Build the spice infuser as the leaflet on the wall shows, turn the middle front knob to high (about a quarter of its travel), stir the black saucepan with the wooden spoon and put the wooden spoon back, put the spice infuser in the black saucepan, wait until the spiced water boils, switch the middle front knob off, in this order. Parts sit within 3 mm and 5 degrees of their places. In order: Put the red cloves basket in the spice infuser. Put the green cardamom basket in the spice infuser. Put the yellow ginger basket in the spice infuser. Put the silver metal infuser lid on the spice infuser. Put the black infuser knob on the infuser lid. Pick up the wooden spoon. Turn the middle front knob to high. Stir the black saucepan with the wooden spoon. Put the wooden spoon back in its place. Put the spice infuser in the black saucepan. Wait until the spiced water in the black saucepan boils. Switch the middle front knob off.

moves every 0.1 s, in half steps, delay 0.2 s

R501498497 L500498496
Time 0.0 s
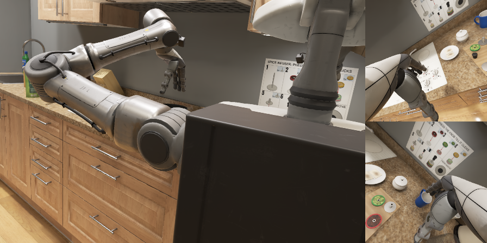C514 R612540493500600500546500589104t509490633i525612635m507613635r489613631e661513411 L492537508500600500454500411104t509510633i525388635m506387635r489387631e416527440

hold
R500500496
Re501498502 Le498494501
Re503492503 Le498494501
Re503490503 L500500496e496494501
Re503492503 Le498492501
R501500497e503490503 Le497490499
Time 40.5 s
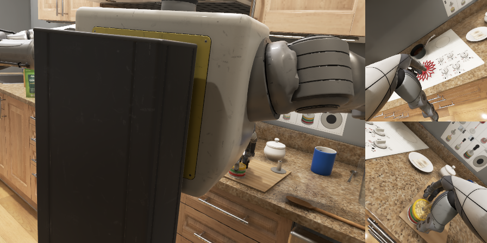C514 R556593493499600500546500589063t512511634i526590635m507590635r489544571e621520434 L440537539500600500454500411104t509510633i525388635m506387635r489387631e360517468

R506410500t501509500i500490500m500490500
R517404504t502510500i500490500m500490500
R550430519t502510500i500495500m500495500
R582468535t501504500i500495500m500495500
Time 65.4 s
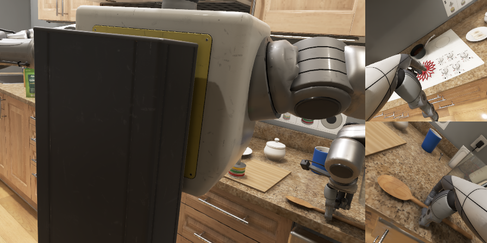C514 R614606440500600500563500577000t518538622i519561624m507547573r489544564e646510364 L441537539500600500454500411104t509509633i525389635m506388635r489387631e360517468

R501450497 L569536506500514500500t501491500i500509500m500510500r500510500
R501436497t500506498m500501497r500501498 L582542507502518499500t502490500i500510500m500511500r500510500e535512553
R500416500 L589544509501520497500t502490500i500509500m500511500r500510500e547542561
R498400507 L593546509501520497500t502490500i500510500m500510500r500510500e557562564
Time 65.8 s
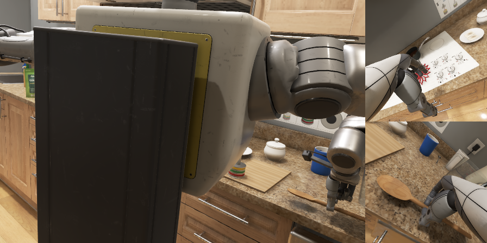C514 R614596440501600500563500577000t518538622i519561624m507547569r489545561e646503361 L454544540499600500446499416082t511498634i525400635m506400635r489399631e365515476

R501396525t500506498m500501499r500501499 L593548509501518497500t502490500i500510500m500510500r500511500e567568564
R502402544 L593548507501518497500t502490500i500511500m500510500r500511500
R505414562 L591546508502518499500t500497500i500502500m500501500r500506500
R504428571 L585544508502518499500t501485498i500508499m500504499r500505500
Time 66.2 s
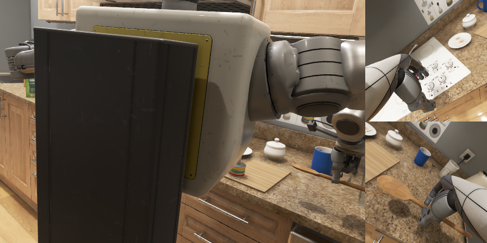C514 R614575446501600500563500577000t518538622i519561623m507549568r489547560e645493359 L474555543500600499435499424056t513485634i525413636m506413635r489413631e379528490

R503448563 L569534506501516497500t500500501i500503500m500503500r500502500
R500466545 L548524501501510497500t500499500i500503500m500505500r500502500
R500482522 L523510498t500494500i500505500m500502500r500501500
R500492504 L507502495502502499500t502479496i499512498m500505499
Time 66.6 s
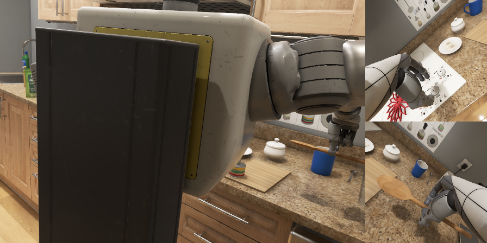C514 R615564459500600499563501577000t518538622i519561623m507549568r489547560e645491368 L489562545499600500427499432046t513480634i525418635m506417635r489417631e390536497

R499498496502500499500 Lt500499500i500501500m500501500
L499498498t498509501i500495501
hold
hold
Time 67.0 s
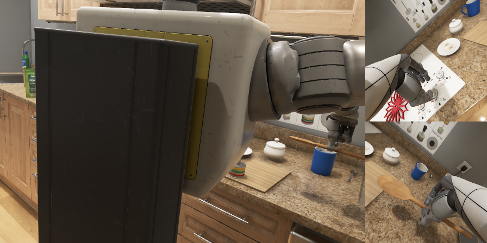C514 R615563460500600500563500577000t518538622i519561623m507549568r489547560e645491368 L490563544500600500426500432037t515474634i525422635m506420635r489418631e391537497

R497498499 L497498499
hold
hold
hold
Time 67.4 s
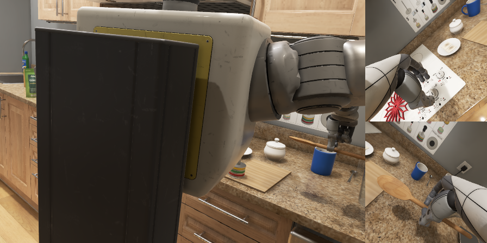C514 R615563460500600500563500577000t518538622i519561623m507549568r489547560e645491369 L490563545500600500426500432044t514480634i524420636m506419635r489418631e391537497

hold
B501503500
B504511499
L496498500 B509522498
B513534497
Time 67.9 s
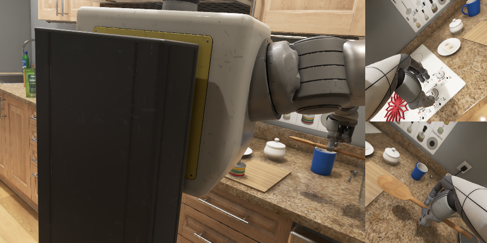C514 R615563460500600500563500577000t518538622i519561623m507549568r489547560e644491370 L489563545500600500426500432044t514480634i524420636m506419635r489418631e390537498

B517544496
B520551496
B523556496
R500498496 B524559495
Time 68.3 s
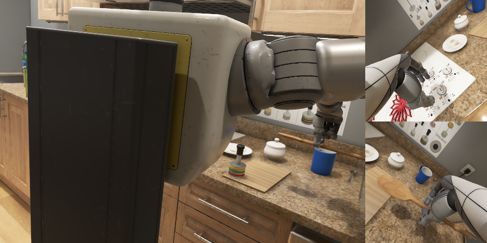C514 R604563472500600500564500577000t518538622i519561623m507549568r489547560e631491383 L480563558500600500426500433044t514480634i524420636m506419635r489418631e378537514

B524560494
B522558495
L499498496 B520553496
Rt500506498 B518545496
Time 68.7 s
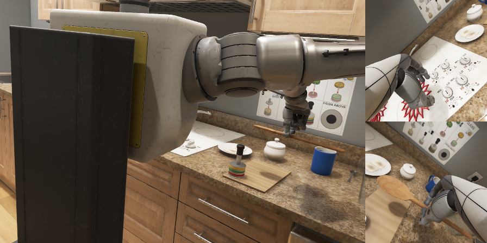C514 R588563491500600500565500576000t518538622i519561623m507549568r489547560e614491401 L465563579500600500425500434044t514480634i524420636m506419635r489418631e363537536

Rt500506498 B515536497
Rt500506498 L506496493500500500500 B510526498
Rt500506498 B505515499
Rt500506498
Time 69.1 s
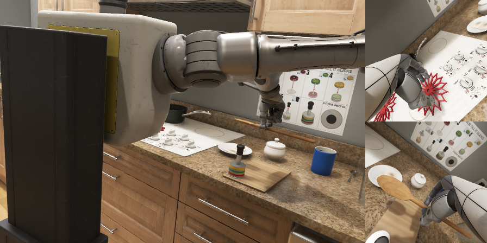C514 R576563505501600500566500575000t518538622i519561623m507549568r489547560e602491413 L453563594500600500424500435044t514480634i524420636m506419635r489418631e353537550

Rt500506498
Rt500506498
Rt500506498
Rt500506498
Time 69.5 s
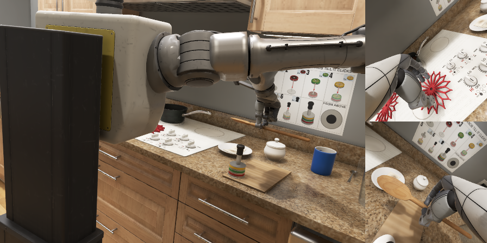C514 R575563506501600500566500575000t518538622i519561623m507549568r489547560e601491414 L452562595500600500424500435044t514480634i524420636m506419635r489418631e352537551

Rt500506498
Rt500506498
Rt500506498
Rt500506498
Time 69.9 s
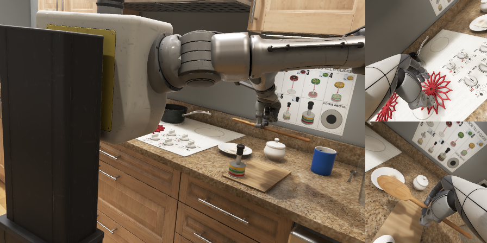C514 R574563507500600500566500575000t518538622i519561623m507549568r489547560e602491414 L452563596500600500424500435044t514480634i524420636m506419635r489418631e352537551

Rt500506498
Rt500506498 L511504502t500502500i500497500m500497500r500498500
Rt500506498 L533516507499498498500
Rt500506498 L554526513497494497500
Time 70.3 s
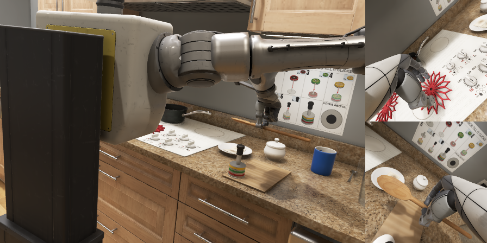C514 R575563506500600500566500575000t518538622i519561624m507549568r489547560e602491414 L453563595500600500424500435045t514480634i524419636m506419635r489418631e353538552

Rt500506498 L573536517496492495500t500501500
Rt500506498 L584542519496492495500
Rt500506498 L586546518496492495500
Rt500506498 L582548518498492494500
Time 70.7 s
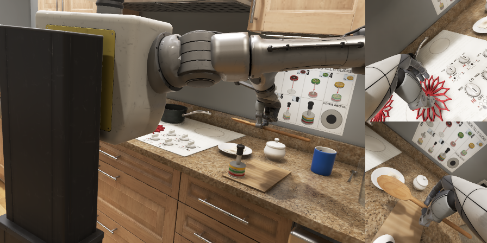C514 R575563506501600500566500575000t518538622i519561623m507549568r489547560e602491414 L466570599502600497427500432049t513482634i524417636m506416635r489416631e367546556

Rt500506498 L575550516498494494500
Rt500506498 L558550512499494496500
Rt500506498 L537544507
Rt500506498 L519530504
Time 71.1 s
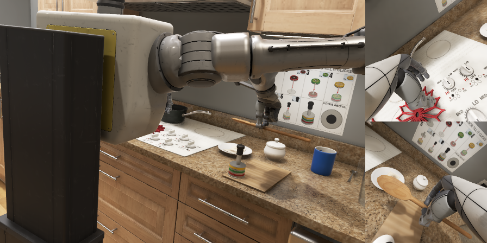C514 R575563506501600500566500575000t518538622i519561623m507549568r489547560e602491414 L483581603505600493430499428049t513482634i524417636m506416635r489416631e383553558

Rt500506498 L504514500
Rt500506498
Rt500506498
Rt500506498
